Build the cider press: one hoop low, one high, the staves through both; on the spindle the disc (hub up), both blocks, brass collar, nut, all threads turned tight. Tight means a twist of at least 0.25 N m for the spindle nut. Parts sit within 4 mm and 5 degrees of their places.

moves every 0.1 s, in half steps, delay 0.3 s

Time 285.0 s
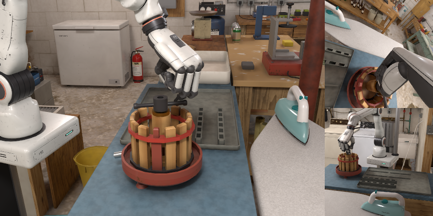C522 R511581455486599507587515452000t530563614i525568676m508562606r486557594l469555585e396501508

R416500468i501494498
R412498506i501490497
R417500537i502489497
R442498555i501491497
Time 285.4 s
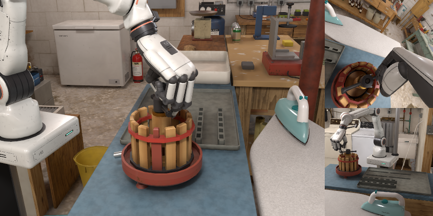C522 R499581442488599507587514452000t530563614i524573678m508562606r486557594l469555585e390500507

R467498558i501495498
R488500550i501496498
R499500541i501497498
R504500530i501496498
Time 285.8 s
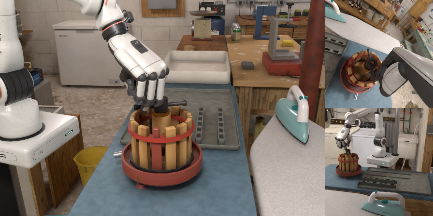C522 R486581451489599506587513452000t530563614i525562674m508562606r486557594l469555585e377496516

R505498527
R506498525i500496498
R507500523i501494498
hold
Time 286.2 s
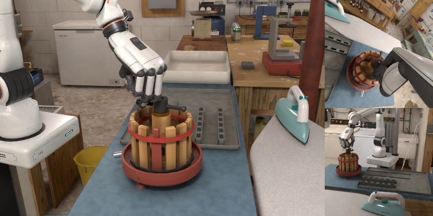C522 R486581457488599506587513452000t530563614i526564675m508562606r486557594l469555585e375496518

Ri501492497
Ri502489495
hold
Ri502489495
hold
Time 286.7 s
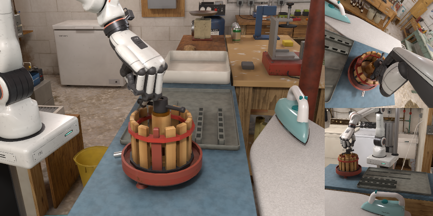C522 R486581458488599506587514452000t530563614i525564675m508562606r486557594l469555585e375496518

R503500517
R500500509
R497500501
R496500494
R496496489
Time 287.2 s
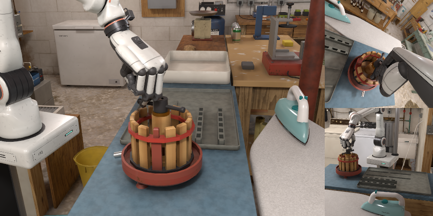C522 R486581457488599506587514452000t530563614i525563675m508562606r486557594l469555585e375496518

R495472491
R495444496i499503502
R488422501i498510505
R476414504i498509504
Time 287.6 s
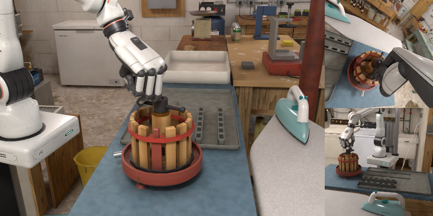C522 R486579456488599507587514452000t530563614i527555671m508562606r486557594l469555585e375496517

R450424508
R428444513i499503501
R409456516
R407466517
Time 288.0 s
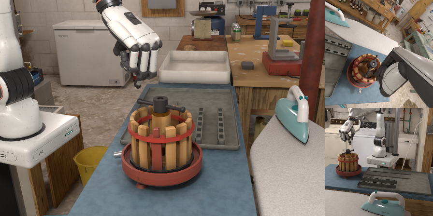C522 R480562456488599506587513452000t530563614i525566676m508562606r486557594l469555585e370496521

R422476513
R446484508
R472492505
hold
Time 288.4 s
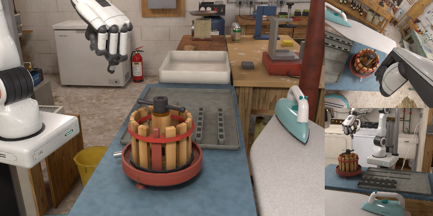C522 R462555459489599506587512452000t530563614i524568677m508562606r486557594l469555585e357498531

hold
hold
hold
hold
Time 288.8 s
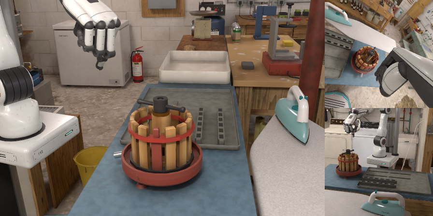C522 R458554460488599507587514452000t530563614i524568677m508562606r486557594l469555585e356498533

hold
R499500497
hold
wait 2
Rt500500503i499505501
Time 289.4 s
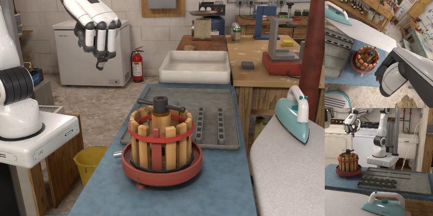C522 R458554460488599507587514452000t530563614i524568677m508562606r486557594l469555585e356498532

Rt499498525i498524505m500501515r500499507l500499502
Rt496474554i498551506m498515544r499503536l501496520
Rt492442557i504569501m497555565r497540571l498514554
Rt494429531i505550497m496581550r497580567l493561564
R500498500t497454507i506529495m500567522r498578535l491591535
Rt499479498i503513497m501532503r500550505l495566505
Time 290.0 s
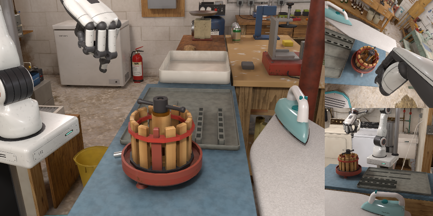C522 R458554460488599507587514452000t528558644i523591682m508563628r485554608l469552591e356498532

Rt499491498i502507498m501510500r500522497l499530492
Rl500511495
hold
hold
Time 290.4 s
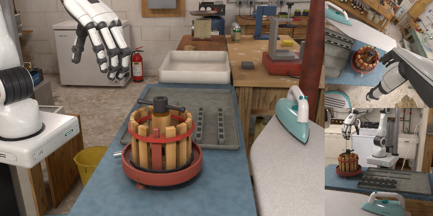C522 R458554460488599507587514452135t522489677i529646678m506646678r482640674l460636651e356498532

hold
hold
hold
hold
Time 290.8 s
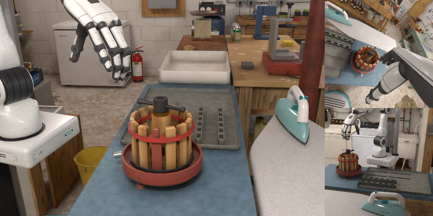C522 R458554460488599507587514452136t521484675i530649677m506649678r482650672l461645647e356498532

hold
hold
hold
hold
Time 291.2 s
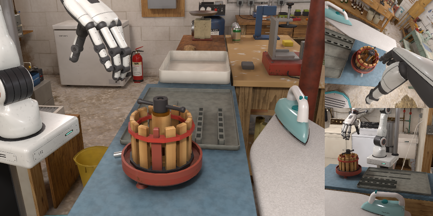C522 R458554460488599507587514452136t521484675i530649677m506649678r482650672l461645647e356498532

hold
hold
hold
hold
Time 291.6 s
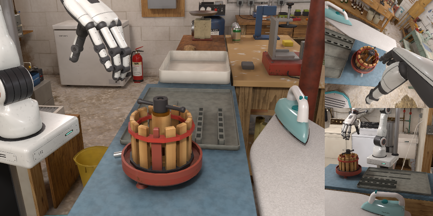C522 R458554460488599507587514452136t521484675i530649677m506649678r482650672l461645647e356498532

done
